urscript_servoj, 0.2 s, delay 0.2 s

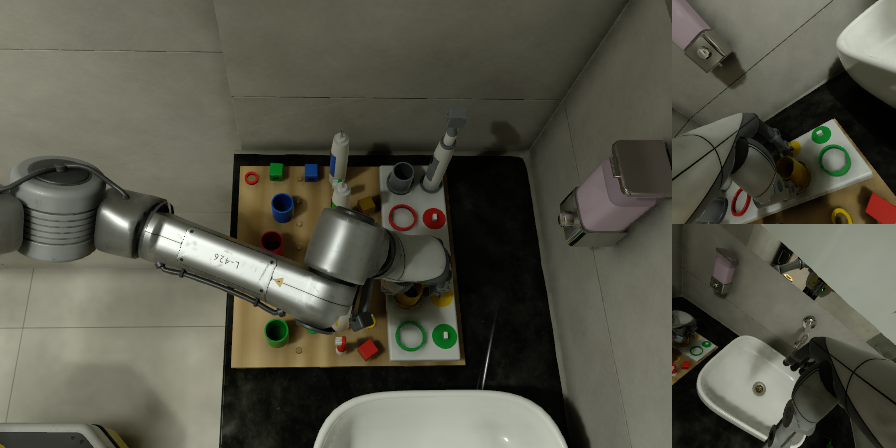R joints 92 31 -60 91 -120 95 -106, 619 61 388, 0 0 -100, 100 0 0, 104, tips 9 -10 133, 25 112 135, 7 113 135, -11 113 131. L joints 36 37 -30 72 25 -60 38, 775 403 61, 1 3 -100, -98 -19 -2, 29, tips 14 -25 134, 26 -71 136, 6 -70 136, -11 -46 60. Torso joints 846. Camera 622 135 926, 4 39 -92, 100 0 5
servoj([1.6107, 0.5403, -1.0533, 1.5940, -2.0953, 1.6539, -1.8442]) # right
rq_move(0) # right
set_thumb([0.009, -0.010, 0.133]) # right
set_index([0.025, 0.112, 0.135]) # right
set_middle([0.007, 0.113, 0.135]) # right
set_ring([-0.011, 0.113, 0.131]) # right
servoj([0.6303, 0.6525, -0.5245, 1.2601, 0.4356, -1.0446, 0.6632]) # left
rq_move(183) # left
set_thumb([0.014, -0.025, 0.134]) # left
set_index([0.026, -0.071, 0.136]) # left
set_middle([0.006, -0.070, 0.136]) # left
set_ring([-0.011, -0.046, 0.060]) # left
set_torso([0.846])

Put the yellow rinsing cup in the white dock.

rq_move(171) # left
set_thumb([0.014, -0.022, 0.134]) # left
set_index([0.026, -0.075, 0.136]) # left
set_middle([0.006, -0.073, 0.136]) # left
set_ring([-0.011, -0.046, 0.061]) # left
